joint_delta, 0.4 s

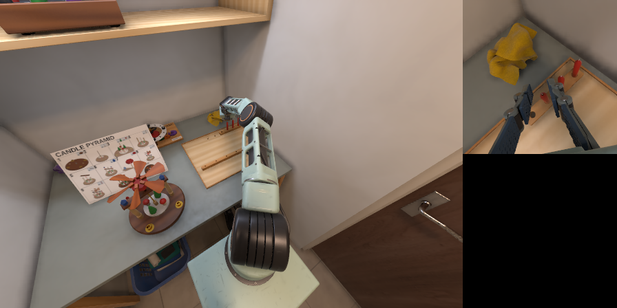R joints 40 79 39 47 111 -29 -141, 794 -378 130, 56 -31 -77, -50 -87 -1, 30. Torso joints 434. Base. Camera -14 93 789, 57 -35 -74, -53 -85 0

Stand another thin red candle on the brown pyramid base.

R486549488463484521514494
